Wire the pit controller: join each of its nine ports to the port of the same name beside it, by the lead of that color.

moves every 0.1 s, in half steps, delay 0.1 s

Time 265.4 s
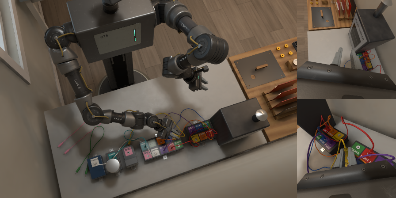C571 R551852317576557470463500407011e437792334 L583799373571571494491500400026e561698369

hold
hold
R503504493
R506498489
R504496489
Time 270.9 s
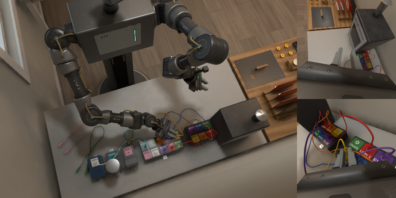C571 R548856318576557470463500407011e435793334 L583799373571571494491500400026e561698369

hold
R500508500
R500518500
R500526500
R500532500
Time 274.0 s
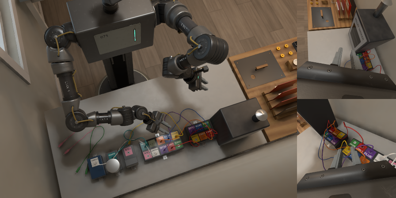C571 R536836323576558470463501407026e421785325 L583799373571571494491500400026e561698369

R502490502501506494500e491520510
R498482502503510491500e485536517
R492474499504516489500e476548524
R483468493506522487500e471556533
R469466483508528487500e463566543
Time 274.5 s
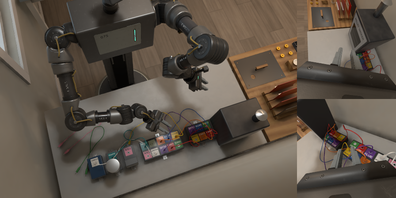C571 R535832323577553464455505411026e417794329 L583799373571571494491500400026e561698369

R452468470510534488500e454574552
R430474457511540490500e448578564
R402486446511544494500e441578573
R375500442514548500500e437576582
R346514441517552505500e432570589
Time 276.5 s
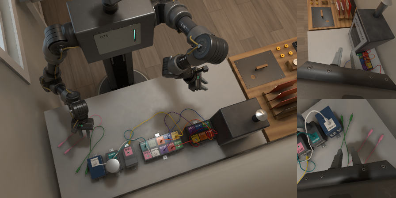C571 R419844314498587450400500504026e369827391 L583799373571571494491500400026e561698369

hold
L479512493497498509500
L455526483493496517500
L426546472488492526500
L405560463488490535500
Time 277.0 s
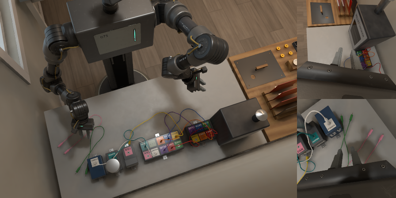C571 R419844315498587450400500504026e369827391 L578802371565575493494496400026e561699368

L389568458487488541500e502530486
L383570457485486543500e506536485
L381572457487486545500e526562485
L383570457489486544500e538578487
L385570456490484546500e531578489
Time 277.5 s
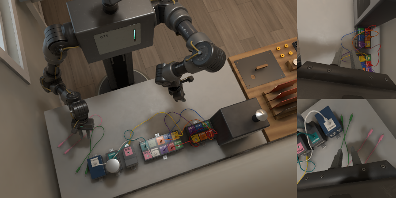C571 R419844314498587450400500504026e369827391 L550819361537592490508486401026e565712364

L385570456490484546500
L383570457494484546500
L383570457495484545500
L385570456495484545500
L387572458495484545500
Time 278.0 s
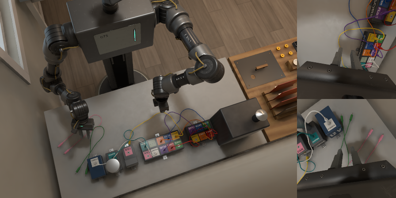C571 R419844314498587450400500504026e369826391 L521837350502599487528487405026e568733361

L402578462499484545500e513602506
L420584469501484540500
L452578482499488531500
L481562493499494520500
L500534500500498512500
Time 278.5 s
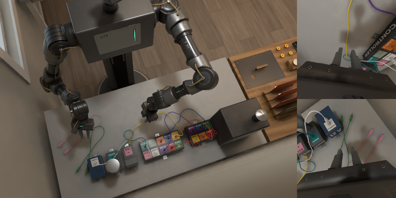C571 R419844314498587450400500504026e369826391 L501856343472595485542498409026e571756364

L502514502
hold
hold
hold
L500518502
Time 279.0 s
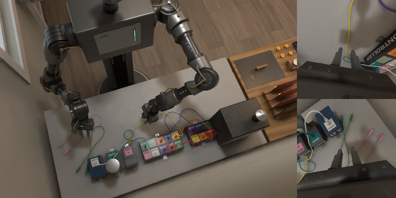C571 R419844314498587450400500504026e369826391 L501859343469594485542500409026e573758365

L500536502
L500548502
L500548498
L500542500
L500530502
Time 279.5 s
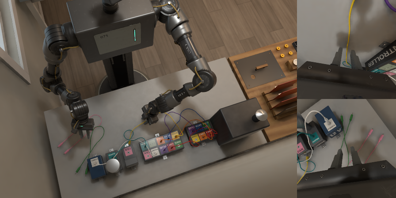C571 R419844314498587450400500504026e369826391 L501868343469594486542500409026e571766366

L500514500
hold
L500502500
L500500500500498500474
hold
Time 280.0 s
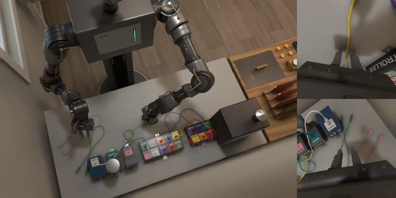C571 R419844314498587450400500504026e369826391 L501871343469594486542500409026e570767367

hold
hold
hold
hold
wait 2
L500484502500500500506
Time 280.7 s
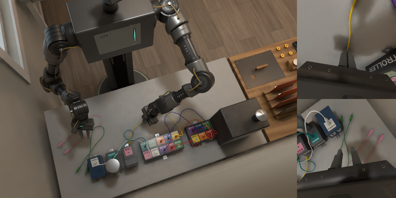C571 R419844314498587450400500504026e369826391 L501871343469594485543500410002e571767367

L503468504
L511460514
L521466529
L534480545
L542492556e547490527
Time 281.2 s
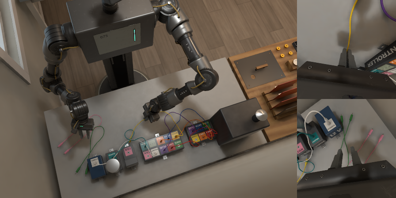C571 R419844314498587450400500504026e369826391 L505864348469594485543500410003e577762369

L544500559e553500536
L544500559e559516549
L546500557e558520555
L548500555
L553500550
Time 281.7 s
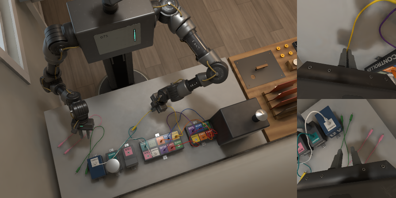C571 R419844314498587450400500504026e369827391 L517864362469594485543500410003e591764380

L559502547
L562500540e558504569
L563502536e555506574
L556512531e544510566
L546524523
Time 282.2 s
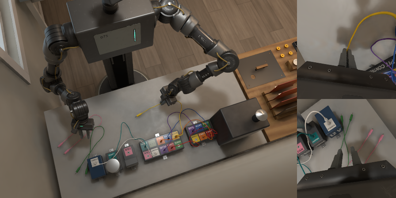C571 R419844314498587450400500504026e369827391 L530864371469594485543500410003e602765393

L525534514
L511534504
L502524502
hold
hold
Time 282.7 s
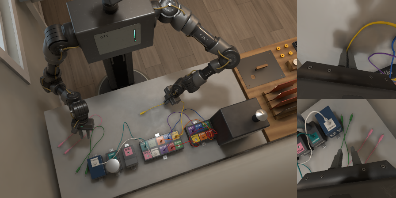C571 R419844314498587450400500504026e369827391 L535871374469594485543500410003e606769400

hold
hold
L500500498500500500523
L500496498
L500470498
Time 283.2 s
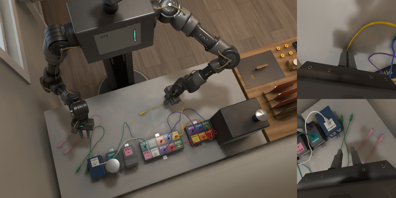C571 R419844314498587450400500504026e369827391 L535871374469594485543500410006e606769400

L500440500
L502426500
L500432500
L500456500
hold
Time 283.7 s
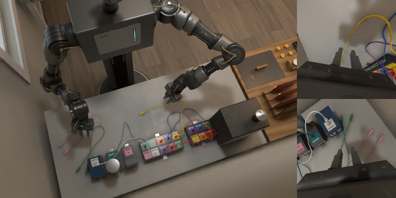C571 R419844314498587450400500504026e369827391 L535856374469594485543500410026e609759400

hold
hold
L498476500
L489456498498500502500e503468493
L458452481492500512500e501482492
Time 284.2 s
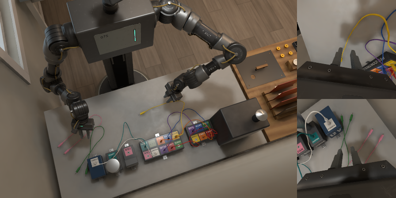C571 R419844314498587450400500504026e369827391 L535852374469594485543500410026e609756400

L423468466486498525500e493514493
L395492453484496535500e485554494
L385514446480494540500e475582498
L392540451480494538500e468604505
L410554458481494534500
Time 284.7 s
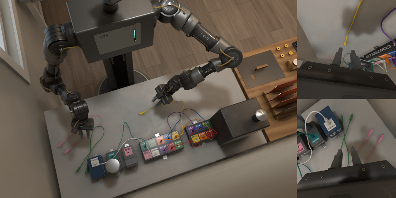C571 R419844314498587450400500504026e369826391 L511851363446579472546500411026e604769398

L447558476488496522500
L478552490492498513500
L498534498
hold
hold
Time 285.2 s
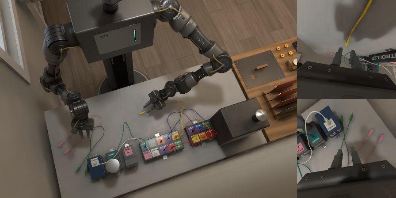C571 R419844314498587450400500504026e369826391 L504861360438571466548500412026e600782401

hold
L485520492
L473540484
L471546483
L479538485
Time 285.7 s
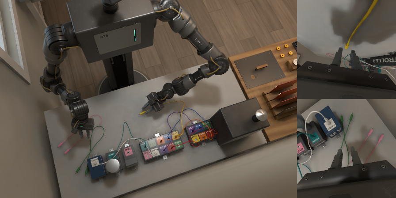C571 R419844314498587450400500504026e369826391 L500867358438571466548500412026e596787399

L489524494
hold
hold
L500498500500500500474
hold
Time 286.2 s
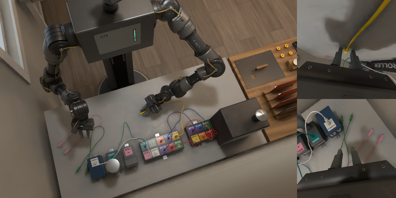C571 R419844314498587450400500504026e369826391 L499870357438571466548500412026e593789398

hold
L500500500
hold
hold
L500478500
L500456500
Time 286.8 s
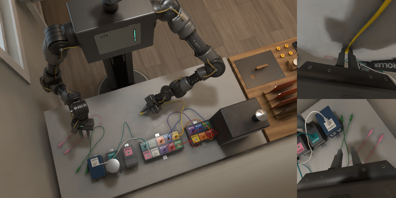C571 R419844314498587450400500504026e369826391 L499870357438571466548500412011e593789398

L500442500e516464489
L500448502e514464487
L500466502
hold
L500498500
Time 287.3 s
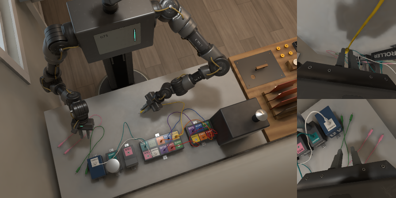C571 R419844314498587450400500504026e369826391 L499859357438571466548500412011e597782396

hold
hold
L513476496
L531454493497502496500
L562436483491506481500
L588436481482510463500
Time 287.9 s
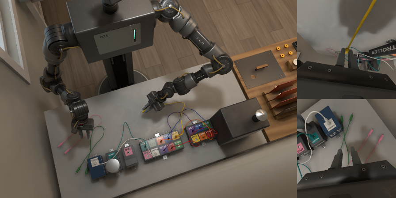C571 R419844314498587450400500504026e369826391 L505852355441573465546495411011e601774397

L611444473474518440500
L629456468470526420500e506390461
L637466457475532409500
L637472445482532406500
L632478429491532408500
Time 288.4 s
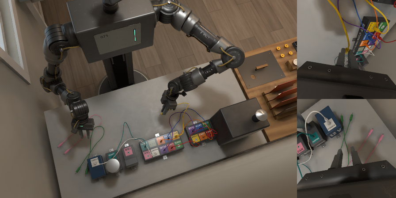C571 R419844315498587450400500504026e369827391 L532841348479587456515459410011e604754391

L630482417495532412500
L624486408504530414500e425460425
L621490402510528415500e421484428
L619494401517526418500e413492429
L610502406520524424500e412506436
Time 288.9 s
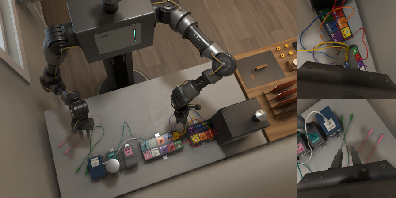C571 R419844314498587450400500504026e369826391 L563838326531584456461469413011e589740374

L581534429520518438500
L548566459515512455500
L522578484510506474500
L507566495504504487500e470566493
R500498502 L500548500e490552504
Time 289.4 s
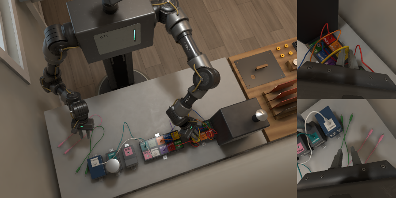C571 R419844314498587450400500504026e369827391 L578851313558571461445500417011e569753362

L498534502e499542508
L500518500
L500508502500500500500
hold
hold
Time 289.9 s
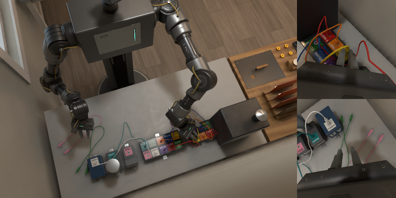C571 R419844315498587450400500504026e369827391 L578855314559570460444500417011e569758363

L500510500
L500518500
L500524500
L500526500
L500528500
L500532500
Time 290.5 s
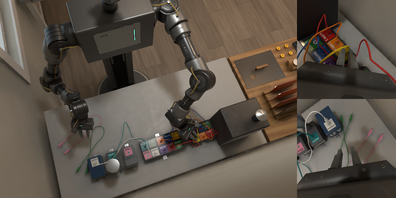C571 R419844315498586450400500504026e369826391 L577857314560569460444500417011e568760363

hold
hold
L500510500
L500498500
L500494500
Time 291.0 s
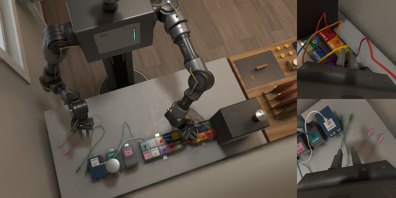C571 R419844315498587450400500504026e369827391 L577858314560569460444500417011e568761363

hold
hold
hold
hold
L500496500498500498510
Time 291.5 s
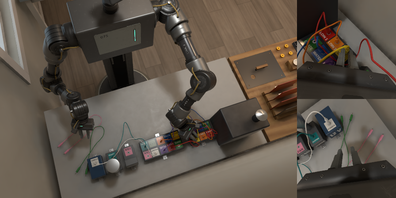C571 R419844314498587450400500504026e369827391 L578858314558571461444500417011e569759363

L500498498498500498515
hold
hold
hold
R504502501500498500500 L498500502
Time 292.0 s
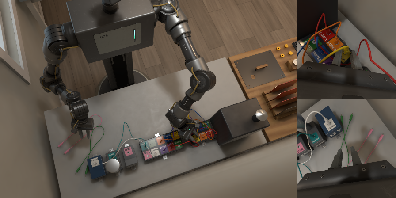C571 R419844315498587450400500504026e369827391 L578857313559570460444500417026e569759363

R518504511504496499500 L488486510
R537508524508490501500 L475466518
R565514540514484502500 L464438524
R584522551518480501500 L460418527
R586540552520478501500 L465412522e485428482
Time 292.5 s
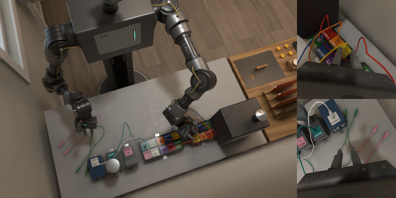C571 R428846320501590456400499496026e376829391 L572849317559570460444499417026e568753362

R570556543516480501500 L476426516e472424480
R543558525510486500500 L489454508e481446485
R516548511506494499500
R502528502
hold
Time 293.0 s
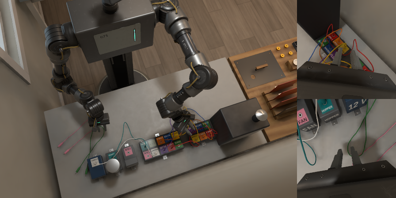C571 R440858327506594466401500484026e383832395 L568836320559570460444499417026e565743359

R500502500
hold
hold
hold
R500518500
